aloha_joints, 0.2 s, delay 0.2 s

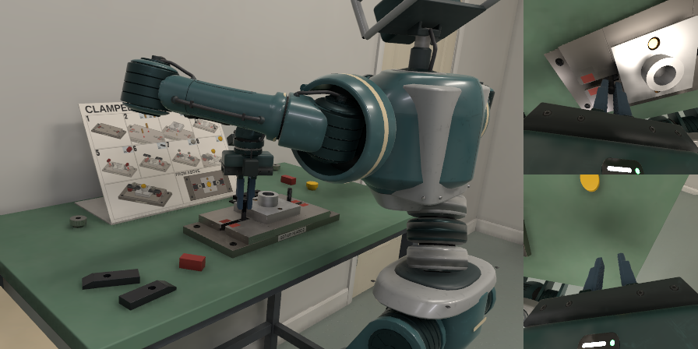R joints 110 83 -105 120 -85 93 10, 359 -371 130, 0 0 -100, 45 -89 0, 26. L joints 102 41 -107 127 -89 77 52, 341 131 75, 1 0 -100, -54 -84 0, 11. Torso joints 380. Base. Camera -401 874 431, 66 -71 -26, -72 -69 7
[1.781, 0.721, -1.875, 2.219, -1.548, 1.348, 0.903, 0.10, 1.920, 1.445, -1.830, 2.087, -1.491, 1.623, 0.168, 0.23, 0.380, 0.000, 0.000, 0.000]

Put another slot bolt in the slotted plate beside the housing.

[1.782, 0.722, -1.875, 2.221, -1.554, 1.346, 0.907, 0.23, 1.920, 1.445, -1.829, 2.087, -1.490, 1.624, 0.168, 0.23, 0.380, 0.000, 0.000, 0.000]
